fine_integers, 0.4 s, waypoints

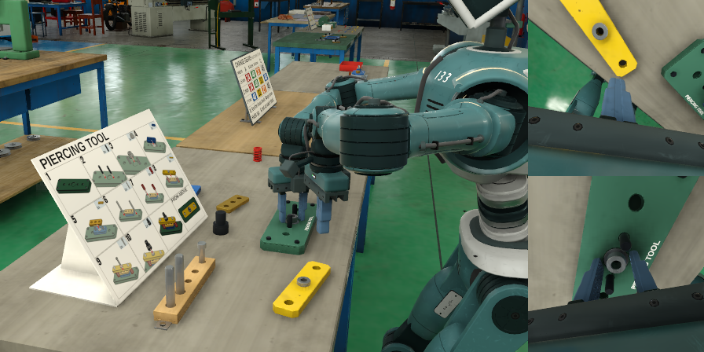R 418 -4 36, -1 -1 -100, -86 -51 1, 37. L 319 202 114, -1 1 -100, 51 -86 -1, 0. Base. Camera 205 1195 574, 22 -92 -34, -97 -24 3
41803,-414,3620,27177,-15481,29,3748,31908,20207,11376,-30245,-8203,131,0,0,0,0

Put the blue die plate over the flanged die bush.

41802,-406,4104,27264,-15523,-74,3748,31967,20125,11383,-30250,-8228,-18,76,-25,-9,-1
